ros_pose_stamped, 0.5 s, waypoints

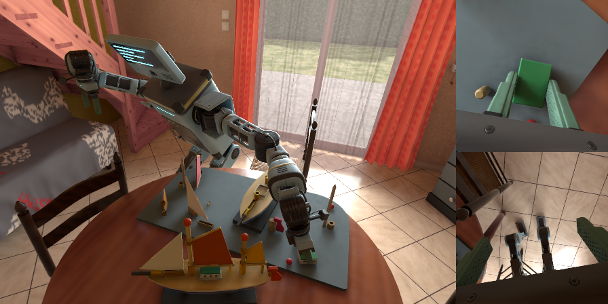R 476 -114 323, 0 0 -100, 0 -100 0, 110. L 246 880 41, -25 24 -94, 69 72 0, 38. Base. Camera 858 1113 779, -61 -60 -51, -71 70 1
right_pose: {position: {x: 0.4765, y: -0.1140, z: 0.3225}, orientation: {x: -1.000, y: -0.001, z: -0.001, w: 0.000}}
right_gripper: {position: 0.1100}
left_pose: {position: {x: 0.2459, y: 0.8796, z: 0.0411}, orientation: {x: -0.365, y: -0.915, z: -0.066, w: 0.161}}
left_gripper: {position: 0.0378}
base: {forward: 0.0000, left: 0.0000, turn_left: 0.000}

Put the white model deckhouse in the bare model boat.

right_pose: {position: {x: 0.4763, y: -0.1141, z: 0.3226}, orientation: {x: -1.000, y: -0.001, z: -0.001, w: 0.000}}
left_pose: {position: {x: 0.2368, y: 0.8541, z: 0.1079}, orientation: {x: -0.528, y: -0.832, z: -0.095, w: 0.141}}
left_gripper: {position: 0.0282}
base: {forward: 0.0001, left: -0.0001, turn_left: 0.000}
